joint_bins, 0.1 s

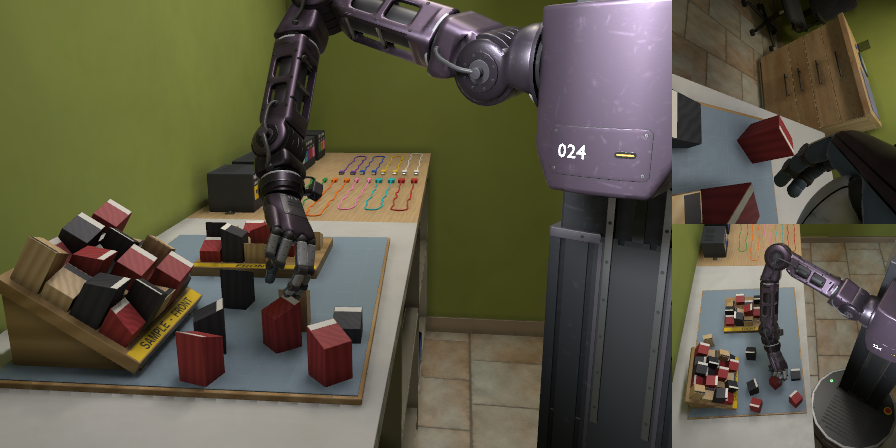R joints -8 114 -41 123 10 14 26, 334 -328 101, 36 -10 -93, 27 96 0, 51, tips 13 7 104, 20 71 105, 5 71 105, -8 34 55, -18 33 49. Torso joints 667. Base. Camera 877 276 393, -71 -66 -25, -67 74 -2

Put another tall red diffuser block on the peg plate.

120 126 134 125 126 128 129 160 128 128 128 128 128 128 128 128 128 128 128 128 128 128 128 128 128 128 128
